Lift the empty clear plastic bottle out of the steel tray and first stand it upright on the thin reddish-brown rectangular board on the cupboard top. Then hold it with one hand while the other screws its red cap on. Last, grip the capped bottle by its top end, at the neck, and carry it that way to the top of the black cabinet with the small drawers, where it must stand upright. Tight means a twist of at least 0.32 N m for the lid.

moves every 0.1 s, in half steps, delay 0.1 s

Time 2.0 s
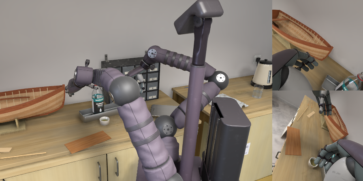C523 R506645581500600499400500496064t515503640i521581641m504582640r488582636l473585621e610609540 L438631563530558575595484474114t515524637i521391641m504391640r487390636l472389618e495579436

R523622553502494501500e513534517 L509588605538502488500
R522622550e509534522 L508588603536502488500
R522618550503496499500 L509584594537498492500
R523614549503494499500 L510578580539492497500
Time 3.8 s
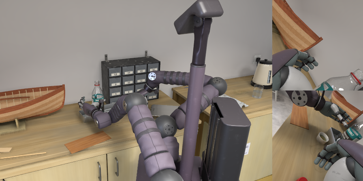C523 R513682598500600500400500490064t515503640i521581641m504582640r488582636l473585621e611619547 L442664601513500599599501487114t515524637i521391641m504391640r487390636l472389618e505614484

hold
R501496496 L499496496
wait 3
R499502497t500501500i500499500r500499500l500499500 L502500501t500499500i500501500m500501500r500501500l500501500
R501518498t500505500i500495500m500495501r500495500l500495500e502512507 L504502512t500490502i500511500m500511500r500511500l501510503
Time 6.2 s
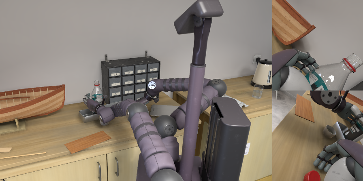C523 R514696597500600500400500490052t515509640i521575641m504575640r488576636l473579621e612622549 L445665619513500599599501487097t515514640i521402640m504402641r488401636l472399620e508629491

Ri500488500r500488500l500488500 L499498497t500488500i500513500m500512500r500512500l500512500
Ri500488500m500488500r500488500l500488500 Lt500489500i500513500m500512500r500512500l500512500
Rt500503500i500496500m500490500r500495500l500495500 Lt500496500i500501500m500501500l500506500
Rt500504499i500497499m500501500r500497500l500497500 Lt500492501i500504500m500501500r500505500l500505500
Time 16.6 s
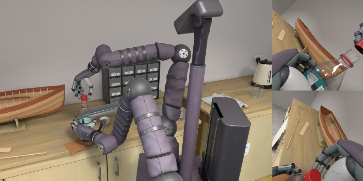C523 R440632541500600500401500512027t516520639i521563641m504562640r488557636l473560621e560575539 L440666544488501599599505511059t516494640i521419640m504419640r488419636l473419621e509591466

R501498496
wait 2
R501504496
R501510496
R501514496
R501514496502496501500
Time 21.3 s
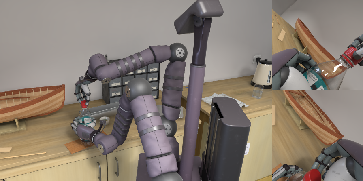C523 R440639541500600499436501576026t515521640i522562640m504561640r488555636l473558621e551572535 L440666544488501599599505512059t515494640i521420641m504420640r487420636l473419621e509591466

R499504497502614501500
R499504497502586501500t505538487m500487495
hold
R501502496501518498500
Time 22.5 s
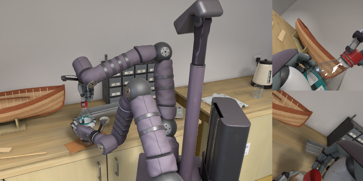C523 R440639541500600500486500599031t516518640i522564640m504564640r488557636l473560621e536572535 L440666544488502599599505511059t516494640i522419641m504420640r488420636l472419621e509591466

Rt500490500i500512500m501512500r500511500l500512500
Rt499494500i499508500m501508500r500512500l500510500 Lm500504499
Rt499499500i499502500m500503500r500508500l500507500
Rm500499500
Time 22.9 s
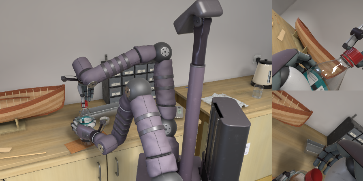C523 R440640541500600500486500599049t515510640i521574641m504574640r488571636l473573621e536572535 L440666544489502599599505511060t516494640i522419641m504420640r488420636l472419620e509591466

hold
R503498499500484500500
R503498499500444500500
R504498499500404500500
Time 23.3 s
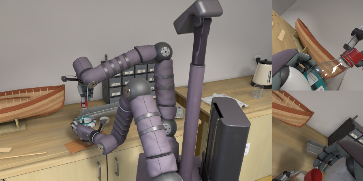C523 R440640541501600500475500597047t515511640i521572640m504573640r488573636l473575621e539571535 L440666544489501599599505511060t516494640i522419641m504420640r488420636l472419620e509591466

R505496498499378502500
R506494496501374503500e598514510
R503494497501382503500
R503496497501390503500
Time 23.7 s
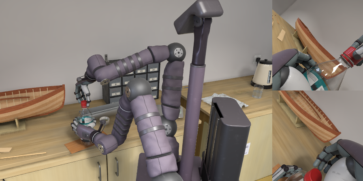C523 R440640541501600500417501556047t515511640i521572640m504573640r488573636l473575621e555573536 L440666544488502599599505511060t516494640i522419641m504420640r488420636l472419620e509591466

R503496499499398502500
R503494499499402502500
R501494498499404502500e497516539
R501496498499404502500
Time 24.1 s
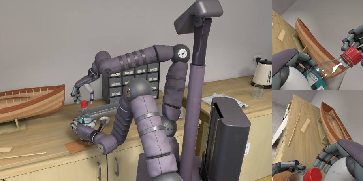C523 R441639541501600500400501500047t515511640i521572640m504573640r488573636l473575621e558576541 L440666544488501599599505511060t516494640i522419641m504420640r488420636l472419620e509591466

R501498498499404502500
R503498499500402500500
R503498497500398500500
R503496497500392500500
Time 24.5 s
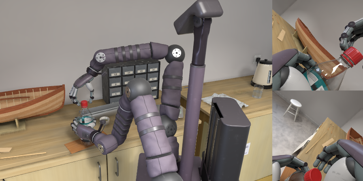C523 R441639541501600500417501445047t515511640i521572640m504573640r488573636l473575621e550576545 L440666544488502599599505511060t516494640i522419641m504420640r488420636l472419620e509591466

R504494495499386502500
R502492494499382502500
R502494494499406502500
R501498496498444499500
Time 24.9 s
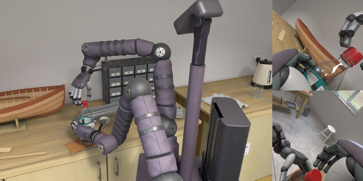C523 R440638540499600500468500405047t515511640i521572640m504573640r488573636l473575621e531573536 L440666544488501599599505512060t516494640i522419641m504420640r488420636l472419620e509591466

hold
hold
hold
R501498496
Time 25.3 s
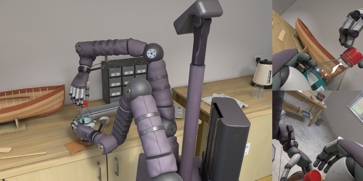C523 R441639541500600499477499403047t515511640i521572640m504573640r488573636l473575621e526573534 L440666544488502599599505511060t516494640i522419641m504420640r488420636l472419620e509591466

Rt500505500i500495500m500495500r500495500l500495500
hold
Rt500505500i500495500m500495500r500495500l500495500 Lt498483499i499509499
Rt500504500i500495500m500495500r500495500l500495500
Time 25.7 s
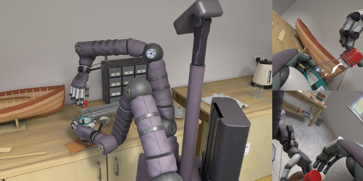C523 R441639541500600500477500403037t515516640i521568640m504568640r488568636l473570621e526573534 L440666544488501599599505511060t516494640i521419641m504420640r488420636l472419620e509591466

Rt500504500i500495500m500495500r500495500l500495500
Rt500504500i500495500m500495500r500495500l500495500
Rt500499500i500495500m500495500r500495500l500495500
Rt500502500i500499500m500499500r500495500l500495500
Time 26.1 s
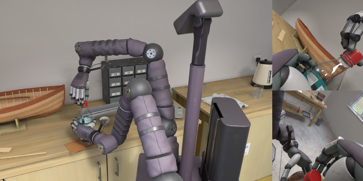C523 R441639541500600500477500403030t515517640i521562641m504563641r488562636l473564621e526573534 L440666544488501599599505511060t516494640i521419641m504420640r487420636l472419620e509591466

Rt501518496i500492497m500497498
Rt503534490i499486494m500494497
Rt504540486i499481492m500490496
Ri498480492m500488495
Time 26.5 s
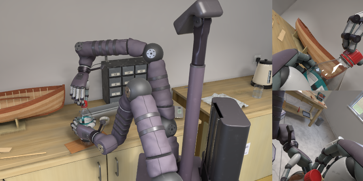C523 R441639541500600500477500403026t515522639i521562641m504563641r488558636l473561621e526573534 L440666544488501599599505512060t516494640i521419641m504420640r487420636l472419620e509591466

Rt503537487i498477491m501486495r500498500l500498500
hold
R503498497502512501500
R501498496502546501500
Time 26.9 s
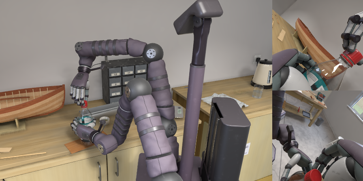C523 R441639541500600500476500403026t515522639i520562641m504563641r488556636l473559621e527573534 L440666544488501599599505511060t516494640i521419641m504420640r487420636l472419620e509591466

R503500497502580501500
R503500497500602500500
R501500496500608500500
R498498495499606502500
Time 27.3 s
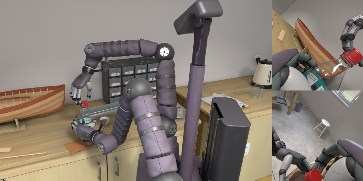C523 R441639541501600500430501429026t515522639i520562640m504563641r488556636l473559621e545575544 L440666544489501599599505511060t516494640i521419641m504420640r487420636l472419620e509591466

R498498495501604503500
R498498495501600503500
R499498496501598503500
R499498497501596503500
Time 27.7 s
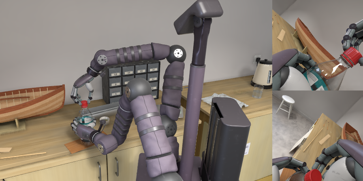C523 R440639540501600499402501482026t515522639i520562641m504563641r488556636l473559621e557577544 L440666544489501599599505511060t516494640i521419641m504420640r487420636l472419620e509591466

R499498497501596503500
R499498497502596501500
R499500497502602501500
R499500497502608501500
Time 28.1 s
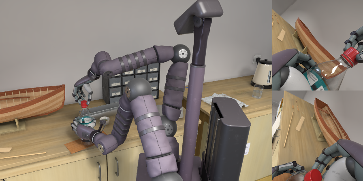C523 R440639540500600500408501539026t515522639i520562641m504563641r488556636l473559621e558574538 L440666544489502599599505511060t516494640i521419641m504420640r487420636l472419620e509591466

R498500499502614501500
R500498500500612500500
R499498502500602500500m500485494
R502500501500586500500t510537487m500484493 Lt499481498i500509499m499505500r501503500l499502500
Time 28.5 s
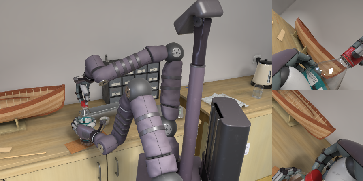C523 R440639540500600500450500587026t511522639i521562641m504564641r488556636l473559621e546572536 L440666544489502599599505511051t514489640i521423641m504422639r488422636l473418620e509591466

R502502501500568500500 Lt500489498i500506499m500504500r500502500l499504500
R504502501502554501500 Lt500493499i500503499l499501500
R504502501503536499500 Lt501498500i500499500m501500500r499501500l500501500
Rt511537487 Lt501502500i500498500m500498500
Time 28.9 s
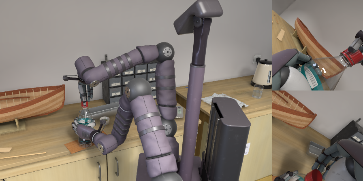C523 R440639541499600500483500598026t510523639i521562641m504564642r488556636l473559621e537572535 L440666544489502599599505511045t514485639i521424640m504426640r488423636l472417620e509591466

Lt501503500i500498500
Lt501501500i500501500m500500501r500501500l500501500
Lr501500500l501501500
Lt500500501r500501500
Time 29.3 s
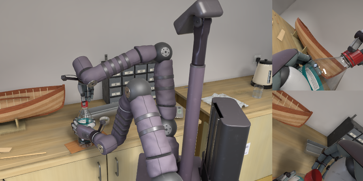C523 R440639541500600500485500599026t514523639i521563641m504564642r488556636l473559621e536572535 L440666544489501599599505511049t515488639i521423641m504425640r487424636l472417620e508591466

R503500499t507536487i499475489m501484492 L503498499t500496500i500503499m500502499
L504498501t501488499i500507499m500504499r500502499
R501498498 L505498504t501480497i500510498m500505499r500503499l500502500
L505498508m500505499
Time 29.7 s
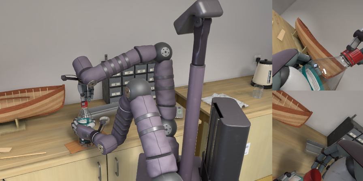C523 R440639541500600500486500599025t517523639i523563641m504563641r488556636l473559621e536572535 L440666545489501599599505511045t515485639i521425640m504426640r487425636l472417620e509592467

R501500498 L505496510i499510498l500503500
R503502499 L507496511t500486498i499511498m500505499r501503500
L505496510t500489499i499510499m500504499l500503500
R503504497t502536487 L505498508t499495500i500506500m500501500r500501500l500502500
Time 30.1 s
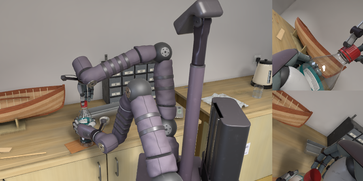C523 R440639541500600500486500599025t518523639i523562641m504563640r488556636l473559621e536572535 L441666547488501599599505511038t516481639i521427640m504430640r488426636l472417620e509592467

R503504497500510500500 L504498506t499499500i500503500m500499500r500501500
R501504498500528500500 Lt499501500i500502499m500498500
R501504498500548500500 Lt499502500i500501499m500498500
R501504498500560500500 Lt499503500i501500500
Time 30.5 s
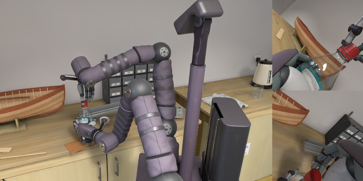C523 R440639541500600500499500600025t516522639i523562641m504563640r488556636l473559621e533572535 L441666548489501599599505511042t515484639i520427640m504428640r488427636l472418620e509592468

R503504499500562500500 Lt500503500i501499500m500499500
R503504499500558500500
R503504499501550498500 Lt501503501i500502501r500499500l501505500
R501504498501542498500 Ll501506500
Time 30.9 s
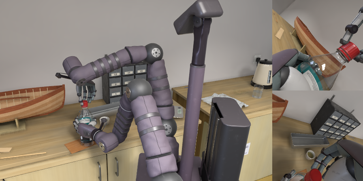C523 R440639541499600500533500594025t516523639i523562641m504563640r488556636l473559621e524573534 L441666548489501599599505511046t515487639i521425640m504427640r488427636l472419620e509592468

R501504498501532498500 Ll501506500
Lt500501500i499502500l500505500
hold
hold
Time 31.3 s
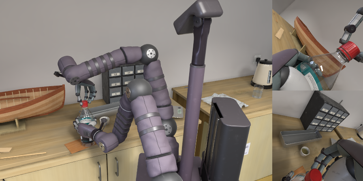C523 R440639541500600500546500589025t515523639i523562641m504563640r488556636l473559621e520574534 L441666548489501599599505511048t515490640i521427641m504427640r488426636l472425621e509592468

R503504497500502500500 Li500502499
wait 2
R501502498 L501498498m500504501r500505500
R501500498 L500498500
L499498504i500499500m500505500r500505500l501500500
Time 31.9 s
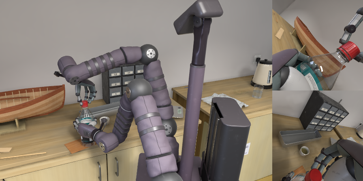C523 R440639541500600500546500589025t515523639i523562641m504563640r488556636l473559621e520574534 L441666548489501599599505511046t515490640i521429640m504429641r488429636l472425621e509592468

Ri496475489m501485494 L497498508t500496500i500501500m500500499r500504500
R503502497 L497498509t501488499i500505499m500502499l500501500
L496498511t501481497i500510498m500503499
R503504497 L497498509t501480497i500510498m500504499
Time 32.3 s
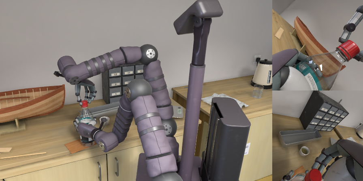C523 R440639542500600500546500589025t516522639i521562641m504563640r488556636l473559621e520574534 L441666549489501599599505511039t515486639i521431640m504432640r488434636l473425621e509593468

R503506497500502500500 L497496508t501482497i500511498m500506499r500501500l500503500
R503506497500512500500 L497496503500494500500t501486498r500503500e510502508
R503506497500522500500 L497496501500488500500t502488499l500504500
R503506497498532499500 L497496501500482500500t502491499i499506499
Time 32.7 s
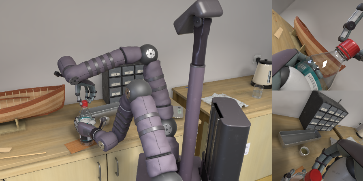C523 R440639542500600501550500587025t516522639i520562641m504563640r488556636l473559621e519574533 L440666551487501599599505513027t515478638i521435639m504438639r488436636l473425621e510594470

R503506497498538499500 L498496499498478499500t501493500i500504500m500499501
R504506495498538499500 L498496499498478499500t501496500i500502500m500498500l500501500
R504506495500534500500 L499496497498480499500t500497501i500501501m500497501
R503506497500528500500t512537488i498477490 L499498497500484500500t500498500i500500501
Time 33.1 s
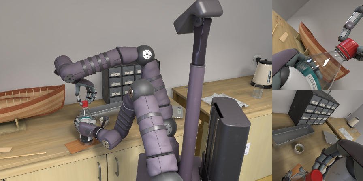C523 R440639542500600500566500575025t509522639i521561640m504564640r488556636l473559621e515575533 L439666551475501597597505525029t515481638i521435639m504437639r488437636l473426621e513594471

R503506497500522500500 L501498498500486500500t500498500l500502500
R503506497500516500500t515537487
L503498499498494499500t500495500i500503499
R501504496t516538486 Lt501493500i500504499l501502500
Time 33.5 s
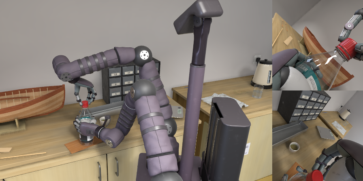C523 R440639542500600501574500567025t511522639i520560640m504564640r488556636l473559621e513576533 L438666551469501595595505531034t515484639i521433640m504435640r488437636l472427621e514595472

Rt511538487i499480491 Lt500491500
Lt500490499i500504499m500501499
hold
R501504496t505519495i500489496m500492497 Lt501485497i499507498m500502499
Rt500499500i500499500m500499500 Lt501484497i499507498l500503499
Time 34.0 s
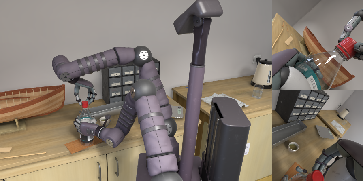C523 R440639542500600501575500566025t514522639i520559640m504564640r488556636l473559621e513576533 L438666551469501595595505531030t516481638i521435639m504437639r488437636l473426621e514594472

Rt500498500i500502500m500502500r500502500l500502500 Lm500502500
Rt500497500i499505500m500504500r500505500l500505500 Lt500487499
Rt501490499i499512500m500511500r500511500l500513500 Li500506500l500504500
Rt501486499i500516500m500514500r500517500l500512500
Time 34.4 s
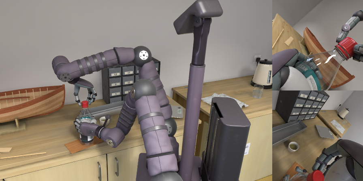C523 R440640542500600500575500566035t514517639i520565640m504569640r488562636l473565621e513576533 L438666551468501595595505532027t516479638i520436638m504438639r488437636l473427620e514595472

Rt501491500i501512500m500507500r500512500l500511500
Rt501498501i501504501m500500501r500508500l500508500
Ri501499501m500497500r500502500
hold
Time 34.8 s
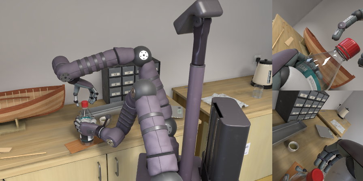C523 R440640542500600500575500566052t515509640i521576641m504575641r488575636l473577621e513576533 L438666551468502595595505532027t515480639i520436639m504438639r488437636l473428621e514594472

Ri500499500
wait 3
R503498497500478500500
R503496497500438500500
R504496495500404500500
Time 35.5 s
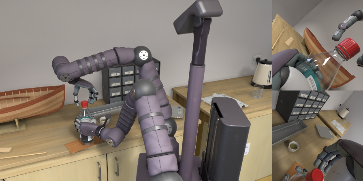C523 R440640542500600500570500571051t515509640i521575641m504575640r488575636l473578621e515575533 L438666551468502595595505532027t516480639i520436639m504438639r488437636l473428621e514594472

R505494493500384500500
R505496493500380500500
R505496493502378501500 Lt499487498l501503499
R504496495502378501500
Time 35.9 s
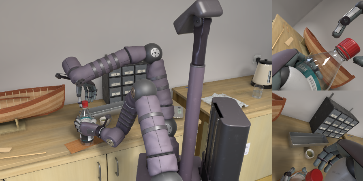C523 R440640541500600499511501599051t515509640i521575641m504575640r488575636l473578621e532572535 L438666551468502595595505532027t515480639i520436639m504438639r488437636l473428621e514594472

R505494493502378501500
R505494493499378502500
R505494493499378502500
R504496495501400503500
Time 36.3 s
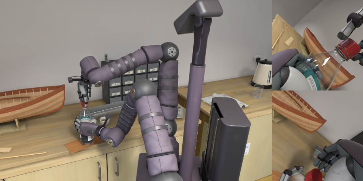C523 R440640540501600500441501581051t515509640i521575641m504575640r488575636l473578621e551572536 L438666551468502595595505532027t515479638i520436639m504438639r488437636l473428620e514594472

R503496497501438503500
hold
hold
hold
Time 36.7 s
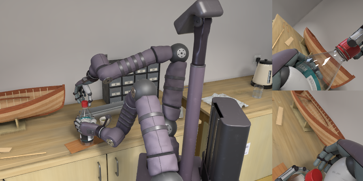C523 R441639540500600500416500555051t515509640i521575641m504575640r488575636l473578621e556573536 L438666551468502595595505532027t515479638i520436639m504438639r488437636l473428620e514594472

R503498499499500502500
hold
hold
R500498500t500505500i500495500m500495500r500495500l500495500
